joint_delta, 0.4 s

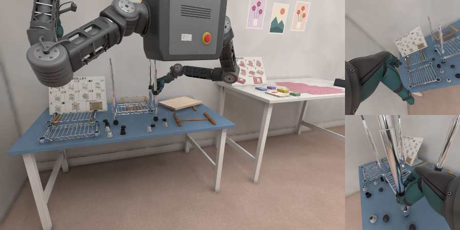R joints 5 40 -29 112 66 -51 14, 420 -91 217, -27 55 -79, 90 43 -1, 14, tips 15 26 124, 15 66 126, 7 45 62, -10 43 56. L joints -39 49 76 142 81 -94 11, 295 458 500, 0 0 -100, -100 0 0, 96, tips 15 12 123, 21 -106 124, 4 -106 125, -13 -107 122. Torso joints 366. Base. Camera -744 535 529, 78 -52 -34, -55 -84 2

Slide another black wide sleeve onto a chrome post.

R500500499501499500501511t499492500i500508500m500499506r500498506 B500500500
